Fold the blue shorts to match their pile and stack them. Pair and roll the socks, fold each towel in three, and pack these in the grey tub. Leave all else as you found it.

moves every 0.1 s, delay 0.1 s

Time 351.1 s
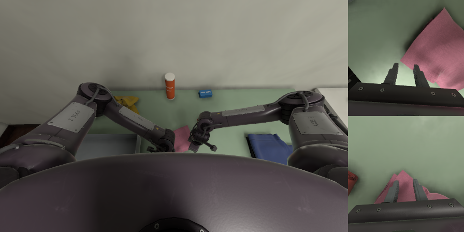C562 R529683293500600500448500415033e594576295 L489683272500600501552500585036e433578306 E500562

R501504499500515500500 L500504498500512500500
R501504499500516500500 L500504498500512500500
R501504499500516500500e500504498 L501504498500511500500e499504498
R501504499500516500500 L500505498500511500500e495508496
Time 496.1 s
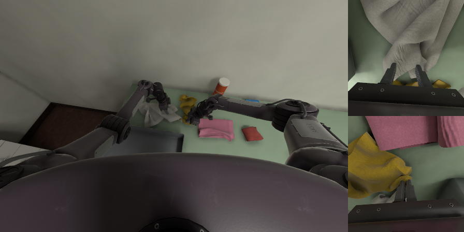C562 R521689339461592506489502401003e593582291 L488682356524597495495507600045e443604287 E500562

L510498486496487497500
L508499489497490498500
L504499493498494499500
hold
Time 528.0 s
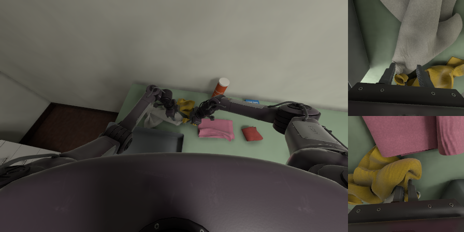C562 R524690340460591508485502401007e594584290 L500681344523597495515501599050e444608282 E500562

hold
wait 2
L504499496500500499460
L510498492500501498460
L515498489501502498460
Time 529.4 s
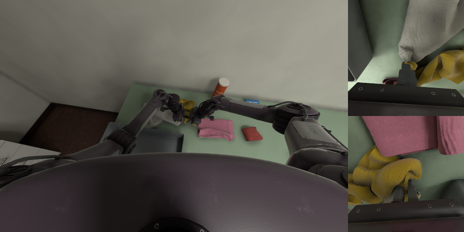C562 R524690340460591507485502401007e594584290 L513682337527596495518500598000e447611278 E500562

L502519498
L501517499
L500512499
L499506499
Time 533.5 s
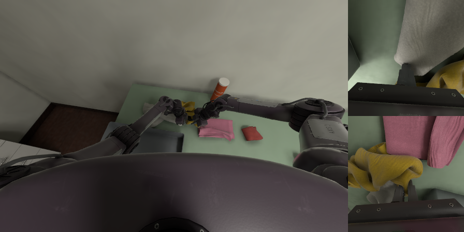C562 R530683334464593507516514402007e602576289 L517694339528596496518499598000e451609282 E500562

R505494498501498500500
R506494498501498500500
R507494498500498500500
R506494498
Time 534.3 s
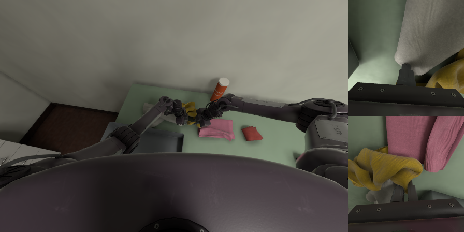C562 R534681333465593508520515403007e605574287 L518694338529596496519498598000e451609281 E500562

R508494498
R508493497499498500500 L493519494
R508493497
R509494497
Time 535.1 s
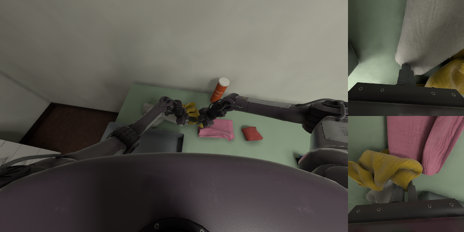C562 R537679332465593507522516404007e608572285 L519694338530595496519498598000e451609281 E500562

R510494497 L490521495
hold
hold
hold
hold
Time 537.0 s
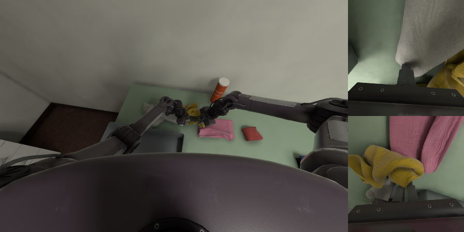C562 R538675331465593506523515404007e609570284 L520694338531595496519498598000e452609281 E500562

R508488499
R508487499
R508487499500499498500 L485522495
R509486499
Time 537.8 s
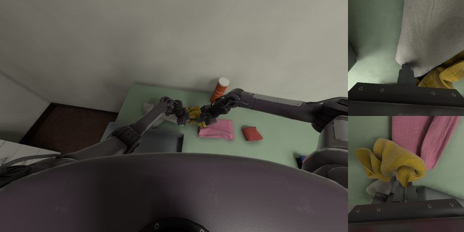C562 R538671331465593506525516404007e610568283 L521694338533594496519498598000e452609281 E500562

R508486501
R507486501
R507485500500500498500
R508484501
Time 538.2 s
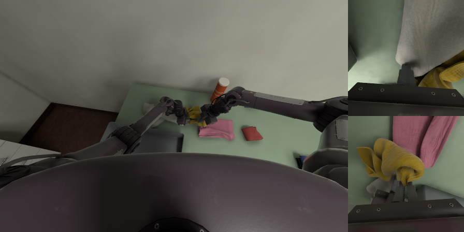C562 R538669331465593505526515405007e611568283 L521694338533594495519498598000e452609281 E500562

R508484501
R506487501500500498500
R506486502e502490501
R506485502500500498500
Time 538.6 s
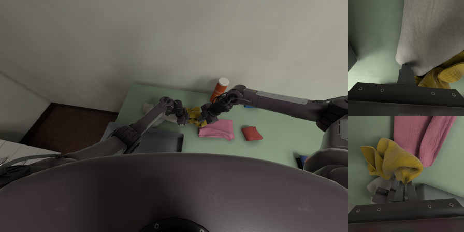C562 R538666331465594505527515405006e611566283 L520694338532594495519498598000e452609282 E500562

R506485502
R506485502
R506486502
R506488502
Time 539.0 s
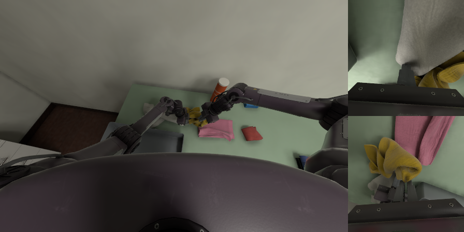C562 R538664331465594505527515405006e612565283 L520694338532594495519498598000e452609282 E500562

hold
R505490501
hold
hold
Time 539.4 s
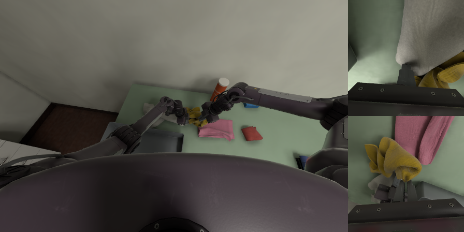C562 R538663331465594505527515405006e612564283 L520694338532594495519498598000e452609282 E500562

R506491502
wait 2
R504493504500502498500
R502496507499505498500
R500498510498508498500
R498501512498509498500
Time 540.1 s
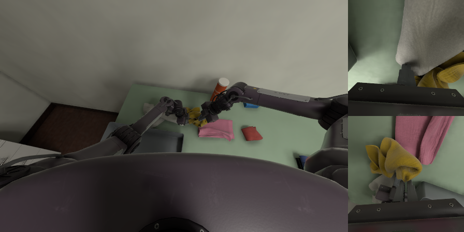C562 R538664332466594505523514404006e610565285 L520694338532595496519498598000e452609282 E500562

R495504513498510498500
R494506513498510499500
R495505511498508500500 L485524494
R496504508499505500500
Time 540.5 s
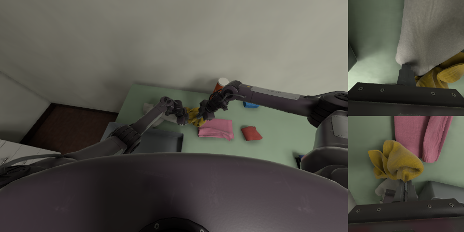C562 R536667338468594506510510401005e606568289 L520694339531595496519498598000e451608283 E500562

R497502504499503499500
L486523494
hold
hold
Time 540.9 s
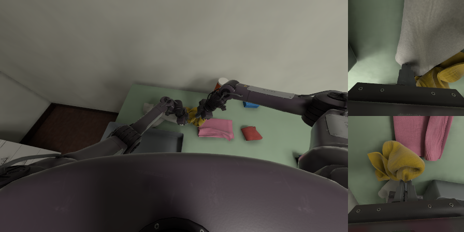C562 R535668339469595507506509401005e605569290 L520694339531595496519498598000e452608283 E500562

hold
R498499502500502499500 L482517494498499505540
R497498502500503498500 L478510494498499505540
R496496502500504498500 L477500495497499505540
R496493502500506497500 L477489496497499505540
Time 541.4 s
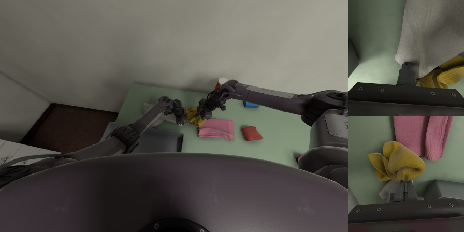C562 R534667339470595507504509400005e604568289 L515694338528596495518500598001e449609280 E500562

R496491502501506496500 L480481498499500504540
R495490502502505497500 L481477501500500504527
R495487505502505497500 L479478503499500504500
R494484508502505496500 L479480504499500503500
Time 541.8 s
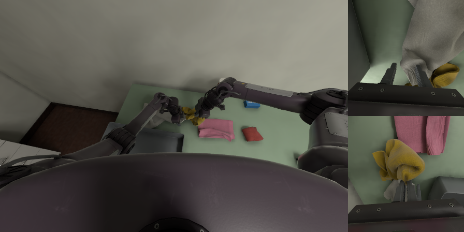C562 R533664340475596511496510401005e604567290 L507686338522597494517503598050e446610280 E500562

R493482511503504496500 L478481505500500503500
R492479513504504496500 L476482505500500503500
R493476514504504496500 L476483505501500504500
R494475514504504496500e489488512 L478484505501501504500e506500500
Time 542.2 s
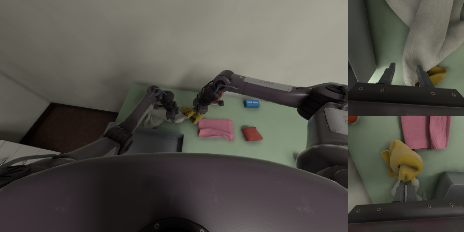C562 R530655345482597517490515402005e601564294 L497678340517598494517503598050e443609281 E500562

R494474516505503496500 L479485506501501503500e523507488
R494472517505503496500 L479488505501500503500e529508483
R495473516505503496500 L478491503500500503500e522505487
R495477513504502497500 L481492503500500503500e513501494
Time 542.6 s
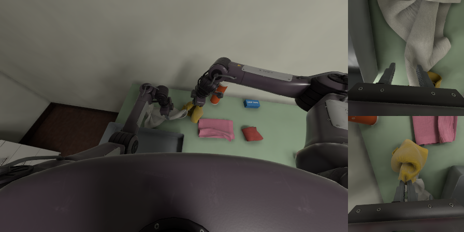C562 R528643353488596524486523404005e596558298 L488672344513599495517502598050e453612275 E500562

R496485509503501498500 L487494502501500502500e505500498
R497492504 L494497500
hold
hold
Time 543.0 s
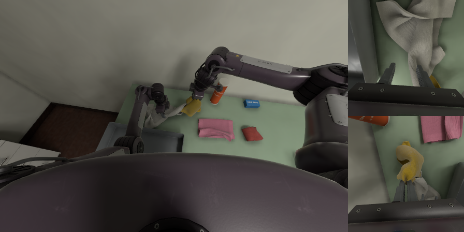C562 R527638356491596528486526405005e595557300 L483671345511599496517502598050e455612273 E500562

hold
hold
hold
hold
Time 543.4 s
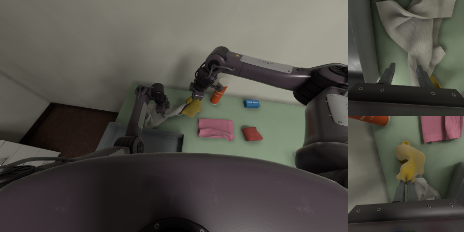C562 R527638356491596528486526405005e595557300 L483671345510599496517502598050e455612273 E500562

hold
hold
hold
hold
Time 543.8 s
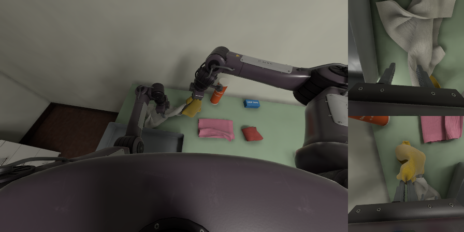C562 R527638356491596527486526405005e595557300 L483671345510599496517502598050e455612273 E500562

hold
hold
hold
hold
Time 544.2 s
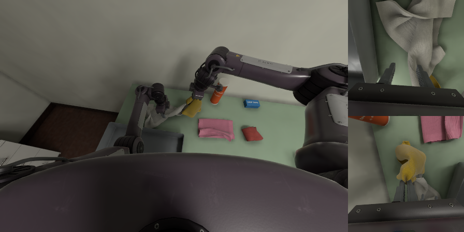C562 R527638356491596527486526405005e595557300 L483671345510599496517502598050e455612273 E500562

hold
hold
hold
hold
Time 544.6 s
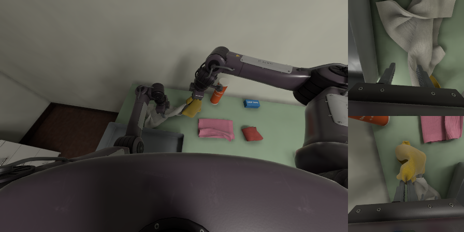C562 R527638356491596527486526405005e595557300 L483671345510599496517502598050e455612273 E500562

hold
hold
hold
hold
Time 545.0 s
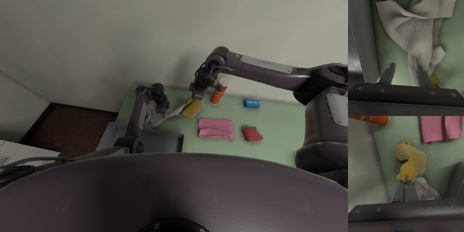C562 R527638356491596527486526405005e595557300 L483671345510599496517502598050e455612273 E500562

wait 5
L498498500
L496497503502499500500
L494495507503497499500
L491494510504496498500
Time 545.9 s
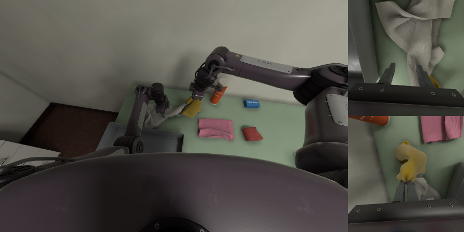C562 R527638356491596527486526405005e595557300 L482670346511599498516500599050e453612274 E500562

L490491514506495498500
L489489517508495497500e476499506
L488487519509494496500e471497508
L487486520509494495500e469496507
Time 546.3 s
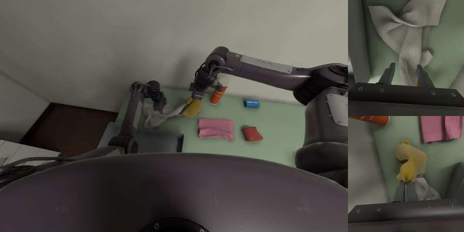C562 R527638356491596527486526405005e595557300 L478666353514599508509490599050e444613275 E500562

L489484520510495494500e467496505
L490481520511496493500e464494505
L492480517511497492500e462492505
L495480514510499491500e460489504
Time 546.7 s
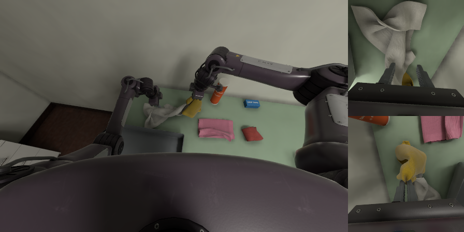C562 R527638356491596527486526405005e595557300 L474659363522594524500475597050e429611276 E500562

L497480509509500491500e459485503
L499479506509501490500e458481503
L501480502507502489500e457478503
L501482499506502489500e458473503
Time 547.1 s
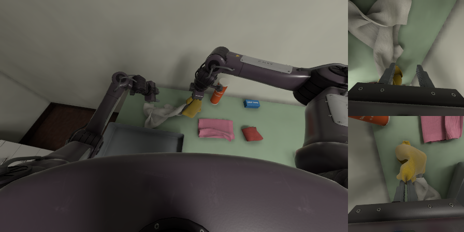C562 R527638356491596527486526405005e595557300 L473651367535586536496463593050e410603277 E500562

L500483497505501490500e459468503
L497485495504500490500e462465502
L492488492502500490500e465464499
L487491489500500490500e467463496
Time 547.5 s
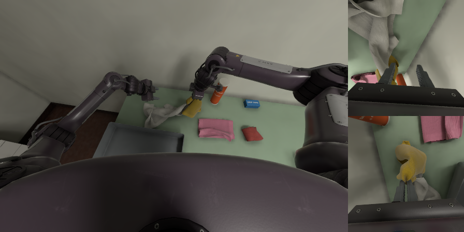C562 R527638356491596527486526405005e595557300 L472645365547578541490458590050e392588276 E500562

L483493486499499489500e470464493
L479494482497498489500e473465489
L477495478496498488500e476466485
L476495475495498488500e479469482
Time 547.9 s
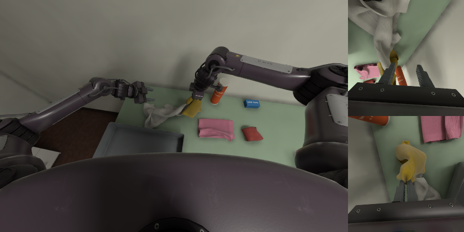C562 R527638356491596527486526405005e595557300 L464642359558570541482463591050e379572270 E500562

L475494472494497488500e482472481
L477493471493497487500e484474478
L478492471493497487500e487478477
L480490471494496487500e489481476
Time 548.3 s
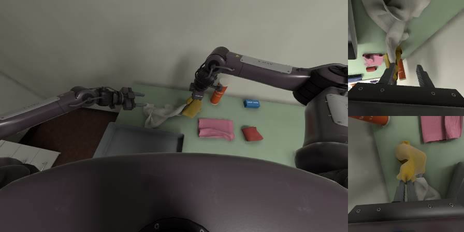C562 R527638356491596527486526405005e596557300 L454639348569562537471476593050e371560260 E500562

L483489472494496488500e492485479
L486489474495497489500e494488481
L488489477496497489500e495489482
L491490480496497490500
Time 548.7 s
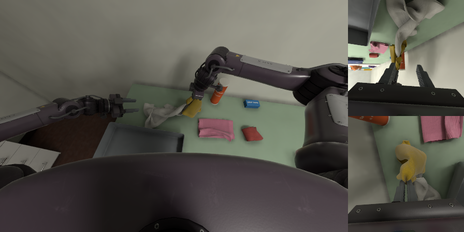C562 R527638357491596528486526405005e596557300 L446635336577552537463490592050e368554249 E500562

L493491483497498492500
L495493485498499493500
L497494489499499495500
L499496494499499497500
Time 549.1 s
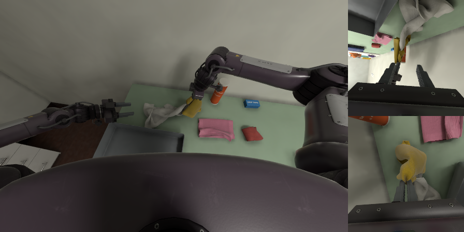C562 R527638357491596527486526405005e596557300 L442631330582543537459499591050e367551243 E500562

L500498497
hold
L501499499
hold
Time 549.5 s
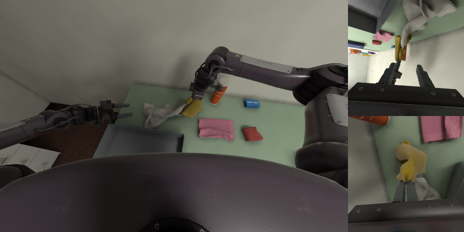C562 R527638357491596527486526405005e596557300 L442631329583542537459500591050e367551243 E500562

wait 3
L502499499
L503499499
hold
hold
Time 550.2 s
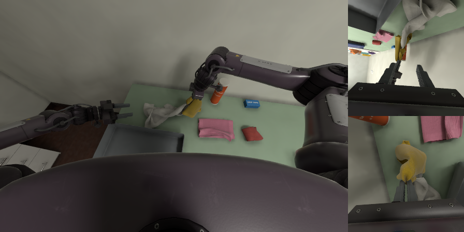C562 R527638357491596527486526405005e596557300 L443631329583542537459500591050e367551243 E500562

R500492499502500499500
R498483499504499498500
R495475500506498497500
R493470500507498496500
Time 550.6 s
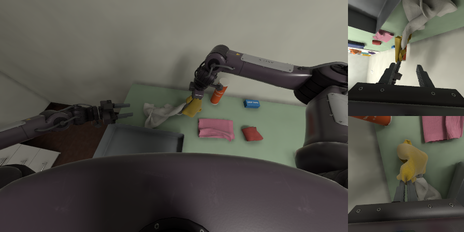C562 R526633357493595531487530405005e595554300 L443631329583542537459500591050e367551243 E500562

R493467500507498496500e493476507
R493467500507498496500e492466506
R493467500508498497500e491464504 Le500501503
R493468500508498497500e490464502 L501500499
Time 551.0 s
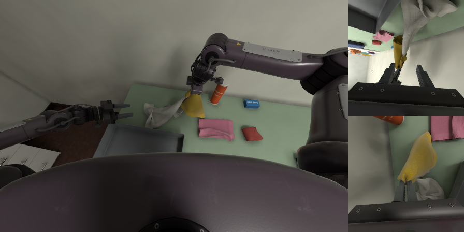C562 R523621357497591541492541409005e592543303 L443632329583542537459500591050e367552244 E500562

R494468499507498497500e488464500
R493465500508498497500e489466499
R494467500508498497500e489469497
R494467500508499498500e487466495
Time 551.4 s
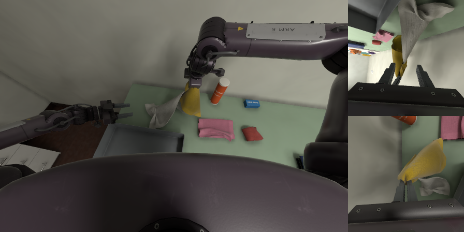C562 R519605358499586552497551414005e588526302 L443631329583542537459500591050e367551243 E500562

R494467500507499498500e487467493
R493467500507498498500e489474493
R493467499508499499500e489474491
R493466499509499499500e488473490
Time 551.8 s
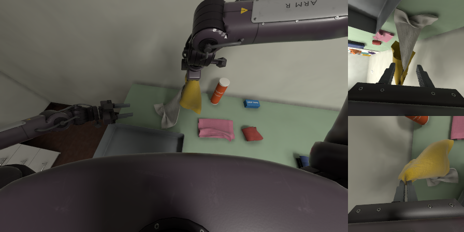C562 R516591359501580561501561420005e583513298 L443631329583542537459500591050e367551243 E500562

R493466499509499499500e487471488
R493467498509500499500e488474488
R493466497509500500500e490481489
R492466497509500500500e490481487
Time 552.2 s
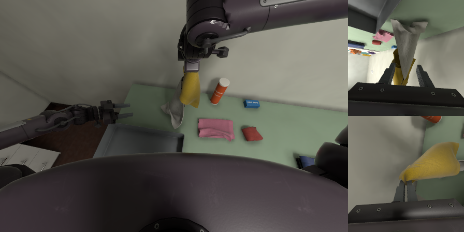C562 R512577358501571571502571429005e579502293 L443631329583542537459500591050e367551243 E500562

R493466497509500501500e488477484
R493466497509500501500e489479485
R493466497510501501500e487479483
R493468497510501501500e487481482
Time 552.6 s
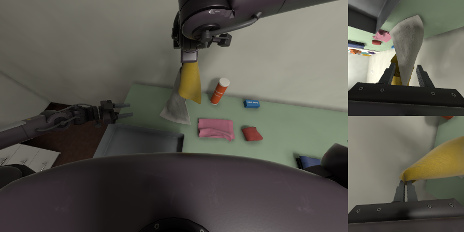C562 R508562358501561579501579439005e574492285 L443631329583542537459500591050e367551244 E500562

R494474497508500501500e491488488
R496482497505500501500
R500490498
hold
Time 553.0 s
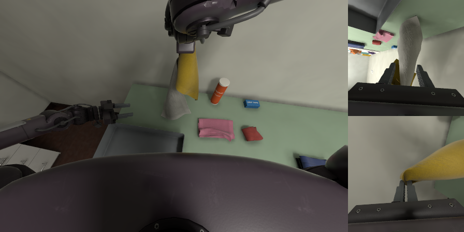C562 R506552357500553585500585447005e572488281 L443631329583542537459500591050e368551244 E500562

hold
hold
hold
hold
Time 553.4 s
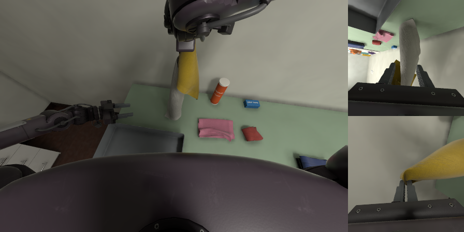C562 R506552357500553585500585447005e572488281 L443631329583542537459500591050e367551243 E500562

R502499498
R503499498
hold
hold
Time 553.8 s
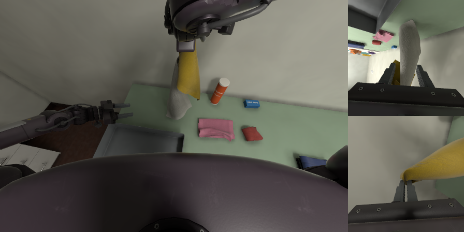C562 R506552357500553585500585447005e573488281 L443631329583542537459500591050e368551244 E500562

hold
hold
hold
hold
